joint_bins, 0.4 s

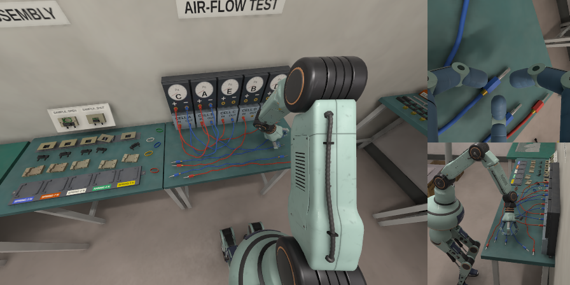R joints 11 37 106 111 -38 14, 465 -250 47, 6 -62 -78, -83 -46 31, 28, tips 0 -22 133, 19 11 132, -19 11 132. Torso joints 254. Base. Head -10 54. Camera 46 197 693, 58 -10 -81, -17 -98 0

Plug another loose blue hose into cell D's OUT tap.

131 131 134 119 133 141 42 128 129 128 128 128 129 129 128 128 128 128 128 128 128 128
